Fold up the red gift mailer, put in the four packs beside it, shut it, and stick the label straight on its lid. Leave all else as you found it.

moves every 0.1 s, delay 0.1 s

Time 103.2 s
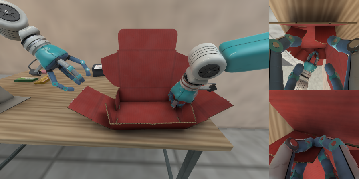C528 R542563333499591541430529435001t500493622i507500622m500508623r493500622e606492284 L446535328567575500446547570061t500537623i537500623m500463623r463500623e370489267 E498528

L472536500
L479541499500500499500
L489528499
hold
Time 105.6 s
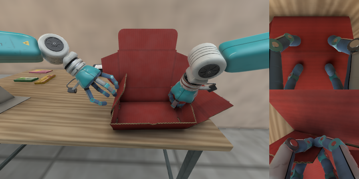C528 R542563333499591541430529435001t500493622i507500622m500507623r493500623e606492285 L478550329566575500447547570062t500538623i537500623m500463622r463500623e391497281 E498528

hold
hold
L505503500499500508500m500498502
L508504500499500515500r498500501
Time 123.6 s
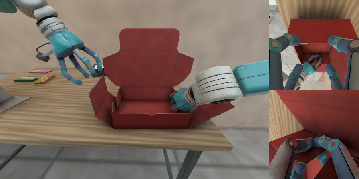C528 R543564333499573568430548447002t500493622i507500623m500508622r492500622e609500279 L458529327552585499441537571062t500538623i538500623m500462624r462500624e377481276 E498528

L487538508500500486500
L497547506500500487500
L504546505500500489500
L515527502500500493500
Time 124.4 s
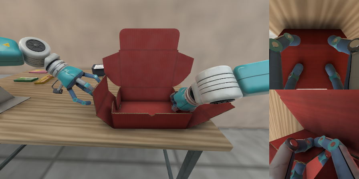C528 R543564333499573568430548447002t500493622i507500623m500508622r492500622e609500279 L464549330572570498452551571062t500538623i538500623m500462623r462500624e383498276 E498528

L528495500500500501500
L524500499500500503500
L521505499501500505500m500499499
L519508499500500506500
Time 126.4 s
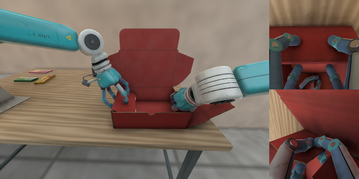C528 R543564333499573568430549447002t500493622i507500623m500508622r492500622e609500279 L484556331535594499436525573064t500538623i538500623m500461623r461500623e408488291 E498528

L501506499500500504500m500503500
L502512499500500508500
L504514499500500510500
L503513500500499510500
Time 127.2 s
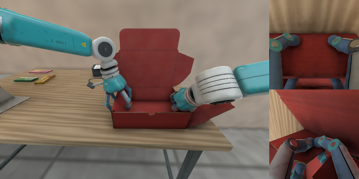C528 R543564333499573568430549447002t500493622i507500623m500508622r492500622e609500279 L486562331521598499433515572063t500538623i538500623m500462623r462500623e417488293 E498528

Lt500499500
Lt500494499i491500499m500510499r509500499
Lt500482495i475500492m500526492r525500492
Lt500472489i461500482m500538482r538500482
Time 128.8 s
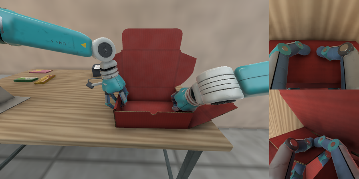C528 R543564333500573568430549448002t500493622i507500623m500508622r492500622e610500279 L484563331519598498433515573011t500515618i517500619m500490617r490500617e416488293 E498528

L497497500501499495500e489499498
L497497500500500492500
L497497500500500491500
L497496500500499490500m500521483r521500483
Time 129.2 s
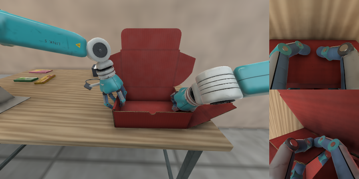C528 R543564333500573568430549448002t500493622i507500623m500508622r492500622e609500279 L483563331527596498434520573012t500515618i518500620m500489618r489500618e412489292 E498528

L497496499500499489500
L497496500501500489500
L497497500501500489500t500485491m500523481r523500482
L497498500500499490500
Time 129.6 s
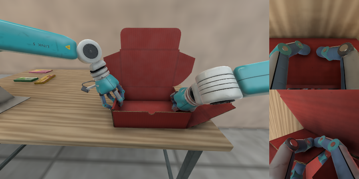C528 R543564333500573569430549448002t500493622i507500623m500508622r492500622e609500279 L482562331541591498438529573013t500515618i518500619m500488619r488500619e406492290 E498528

L498501500500499494500
L499503500500499500500t500486492i471499481r525499479
L500506499500499503500
L500509499500499504500
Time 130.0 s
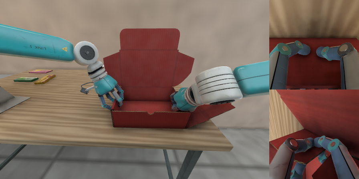C528 R543564333500573569430549448002t500493622i507500623m500508622r492500622e609500279 L482563331539592498438528573013t500514618i518500619m500488619r488500619e406492290 E498528

L500509499500499502500i472499482m499525478r525499479
L499509499t500485491i471500481m500523481r523500481
hold
hold
L499509499500499501500t500489494i478500488m500517488r517500488
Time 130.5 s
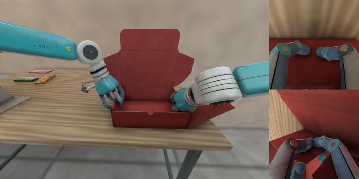C528 R543564333500573569430549448002t500493622i507500623m500508622r492500622e609501280 L482563331537593499437526573013t500514618i518500619m500488619r488500619e407491290 E498528

L500508499500499503500t500497498i493500497m500506497r506500497
L500507499499499503500t500499500i499500500m500501500r501500500
L500505499499499504500t500499500
L501498499500500509500m500501500r501500500
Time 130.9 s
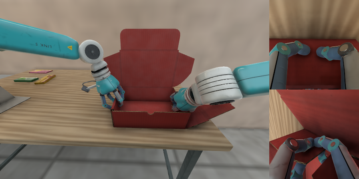C528 R543564333500573568430549448002t500493622i507500623m500508622r492500622e609501279 L482563331532595499435523572014t500515618i518500619m500487619r487500619e410490291 E498528

L501489498500500513500
R500499500 L501479497501500513500m500502499r502500499
L500473497502500511500
L500468496503499509500r503500498
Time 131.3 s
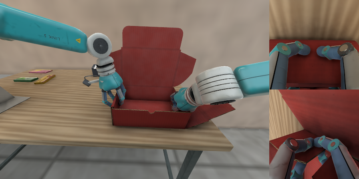C528 R543564333499573568430549448003t500492622i507500623m500508623r492500622e609500279 L482558331516599500432511573015t500515619i518500619m500487620r487500620e415482294 E498528

L501466495504499507500m500503498
L501477496503500504500t500498498
Lt500497498r504500498
hold
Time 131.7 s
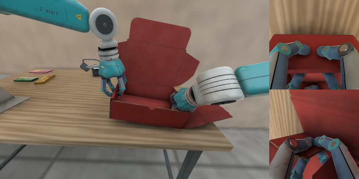C528 R542564333498573569430548447003t500492623i508500623m500509623r493500622e610501279 L482548330507600505431502572014t500515618i518500619m500487619r486500620e416475295 E498528

Li498500500m500504498r505500498
L500497499t500505503i501500502m500500501r502500500
Lt500495499i486500494m500513493r515500492
Rt500516489i478499485r521499485 Lt500485492i474500484m500525482r527500481
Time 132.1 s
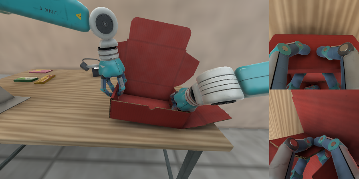C528 R543564333498573569430548447003t500492623i508500623m500508623r492500622e610501279 L482548330507600505431502572016t500517619i518500620m500487620r486500621e416475294 E498528

Ri478499485r521499485 Lt500481488i469500478m500529477r530500476
Ri478499485r521499485 Lt500484490
Ri478499485r521499485 Li469500478m500526479
Ri478499485r521499485 Lr527500478
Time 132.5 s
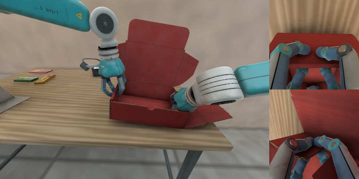C528 R543564333499573569430548448003t500492623i508500623m500508623r492500622e610500279 L482548330507600504431501573010t500513619i517500620m500490619r489500620e416475295 E498528

Ri478499485r521499485
Ri478498485r521499485 Li469500477
Ri478498485r521499485
Ri478498485m500481488r521498485 L500498499
Ri478498485r521498485 L500503499
Ri478498485r521498485 L500507499
Ri478498485r521498485 L500510499
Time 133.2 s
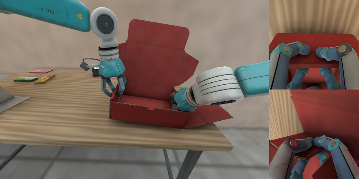C528 R543564333499573569430548448003t500492623i508500623m500508623r492500622e610500279 L482549330506600504431501573010t500513619i517500620m500490619r489500620e417476295 E498528

Ri478498485r521498485 L500509499
Ri479498486r521498485 L500505499
Ri479498486r521498485
Ri479498486r521498485
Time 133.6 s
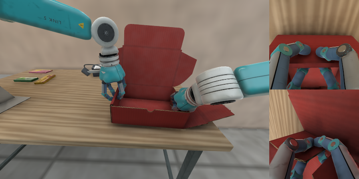C528 R543564333499573569430549448002t500492622i507500623m500508622r492500622e609500279 L482553330507600504431502573010t500513619i517500620m500490619r489500619e417478294 E498528

Ri479498486r521498485
R500499500499500500500i479498486r521498485 L500499499
R500499500493500500500i479498486r521498485 L500504500
R500498501486501500500i479498486m501481488r521498485 L499509500
R500498502482501500500i479498486m501481488r521498485 L499512499
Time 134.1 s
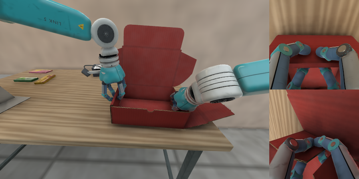C528 R543564333499578563430545444002t500493622i507500623m500508622r492500622e609498281 L482554330507600504431502573010t500513619i517500620m500490619r489500619e417479294 E498528

R499498502482500500500i479498485r521498485 L499512499
R499498500489500500500i479498486m501482488r521498485 L499512499t500489494i476499484m501519487r520499486
Ri479498486r521498485 L498514500t500490494i477499485m501518488r519499487
Ri479498486m501481488r521498485 L498515500t500487492i475500484m500522485r523500484
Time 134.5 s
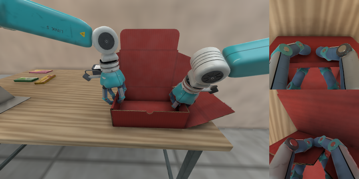C528 R543564334499588547430533437002t500493622i507500623m500508623r492500622e607494283 L482557330508600505431502573010t500514619i517500620m500490619r489500619e417481295 E498528

Ri479498486r521498485 Lt500485490i472500481m500524481r525500480
Ri479498486r521498485 Lt500484490i471500480m500526480r527500479
Ri479498486r521498485
Ri479498485m501481487r521498485 Lt500488493i477500486m500520486r521500485
Ri479498485m501481487r521498485 L498507499t500496498i491500496m500508496r508500496
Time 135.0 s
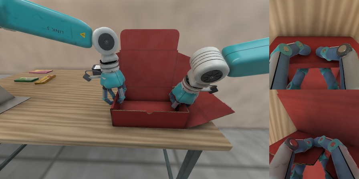C528 R543564334500588547430533437002t500493622i507500623m500508623r492500622e607494284 L482557330508600505432502573010t500513619i517500620m500490618r489500619e417481295 E498528

Ri479498485m501481487r521498485 L498500499t500501500i501500500m500499500r499500500
Ri479498485m501481487r521498485 L498499499t500502500i502500500m500498500r498500500
R500500500499500500500t500514491i479498485m501481487r521498485 Lt500503500i504500500m500497500r497500500
Ri479498485m501481487r521498485 Lt500504500i505500500m500496500r497500500
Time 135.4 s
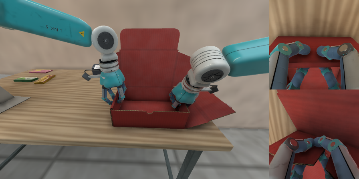C528 R543564333499589546430533437001t500493622i507500623m500508623r492500622e607494283 L481557330507600505431502573016t500517619i519500620m500487619r486500619e417481294 E498528

Ri479498485m501481487r521498485 L500496500t500517503i515500503m500480503r481500503
Ri479498485m501481487r521498485 L503478500t500526503i524500503m500466503r467500502
Ri479498485m501481487r521498485 L510461500t500531504i530500503m500462503r461500502
R501500499i479498485m501481487r521498485 L526465499498501502500t500530502i531500501m500467501r466500501
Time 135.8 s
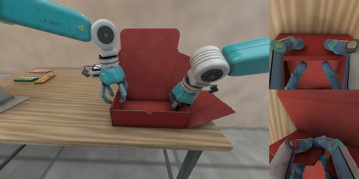C528 R543564333499589546430533437002t500493622i507500623m500508623r492500622e607494283 L483549330507600505431502572067t500540623i539500623m500460623r460500623e417476295 E498528

Ri479498485m501481487r521498485 L542479499497502504500t500521500i524500500m500477500r477500500
Ri479498485m501481487r521498485 L550487499497502505500t500513499
Ri479498485m501481487r521498485 L548489499497502505500
Ri479498485m501481487r521498485 L530493499t500503500
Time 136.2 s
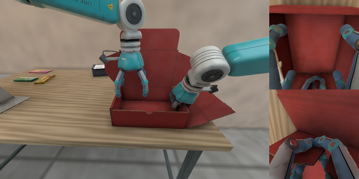C528 R543564333499589546430533437001t500493622i507500623m500508623r492500622e607494283 L502542329501600500433501574110t500562623i562500623m500438623r438500623e439474295 E498528

Ri479498485m501481487r521498485 Lr499500500
Ri479498485m501481487r521498485 Lm500499500
Ri479498485m501481487r521498485
Ri479498485m501481487r521498485
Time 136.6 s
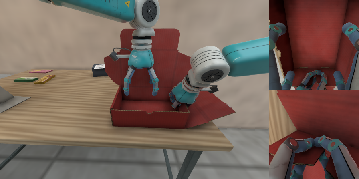C528 R543564333499589546430533437001t500493622i507500623m500508623r492500622e607494283 L504542329500600500433500574113t500563623i563500623m500437623r437500623e443474294 E498528

Ri479498485m501481487r521498485
Ri479498485m501481487r521498485 L500499499
Rt500509494i486499491m501487492r514499491 L500505499
Rt500502499i496500498m500497498r504500498 L500523500
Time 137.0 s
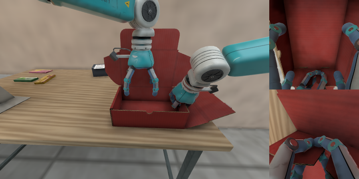C528 R543564333499589546430533437002t500493622i507500623m500508623r492500622e607494283 L504542329500600500433500574113t500563623i563500623m500437623r437500623e442474294 E498528

Rt500499500i501500500m500501500r499500500 L500540500
Rt500498500i502500500m500502500r498500500 L500547500
R500499500t500497500i503500500m500503500r497500500 L500544500
Rt500495500i507500500m500506500r495500500 L500535499
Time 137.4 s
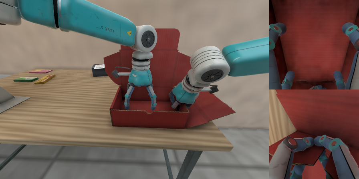C528 R543564333500589546430532437007t500490622i510500623m500511623r490500622e607494283 L504561329500600499433501574113t500563623i563500623m500437623r437500623e446485292 E498528

R499492497t500484500i517500499m500516499r484500500 L500526499
R497474490498502500500t500476501i525500499m500523500r474500501 L500519500
R497457485496504501500t500477501i524500500m500523500r476500501 L500514500
R500452484496504501500r484500501 L500508499
